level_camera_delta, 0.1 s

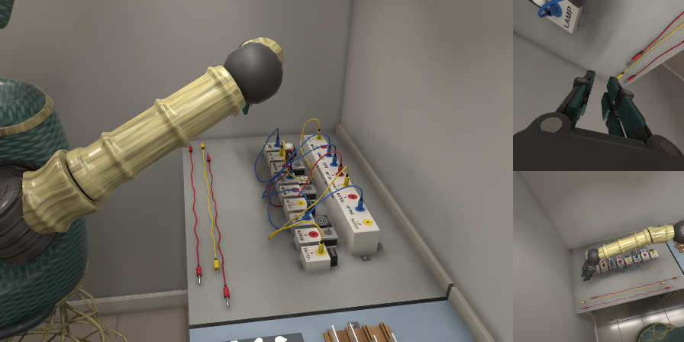R -54 615 1466, -19 88 45, -91 1 -41, 24. Base. Camera 810, 0 51 86, 100 -1 0

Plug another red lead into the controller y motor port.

R470512487521514509526 B500500500
